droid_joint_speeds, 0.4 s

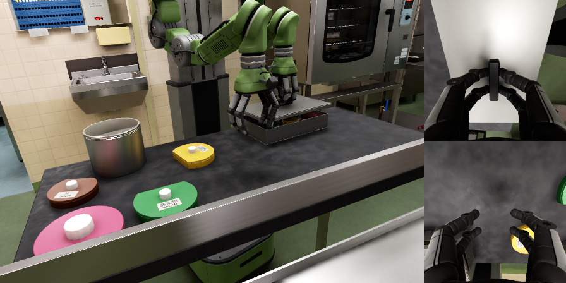R joints 0 -22 81 51 124 143 -137, 481 -197 124, 0 0 -100, -15 -99 0, 54, tips 19 -35 147, 18 35 146, -18 35 147, -18 -35 147. L joints -27 -59 94 72 50 -135 69, 335 67 111, 0 0 -100, -99 15 0, 11, tips 19 11 146, 18 -16 146, -18 -16 146, -18 12 146. Torso joints 780. Base. Camera 996 -657 376, -78 49 -39, 56 83 -7

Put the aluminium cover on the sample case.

[0.00, 0.00, 0.00, 0.00, 0.00, 0.00, 0.00, 0.57, 0.000, 0.000, 0.000, 0.000, 0.000, 0.000, 0.000, 0.000, 0.000, 0.000, 0.000, 0.000, 0.03, 0.10, -0.20, -0.02, -0.10, 0.18, -0.17, 1.00, 0.000, 0.000, 0.000, 0.000, 0.000, 0.000, 0.000, 0.000, 0.000, 0.000, 0.000, 0.000, 0.000, 0.000, 0.000, 0.000]
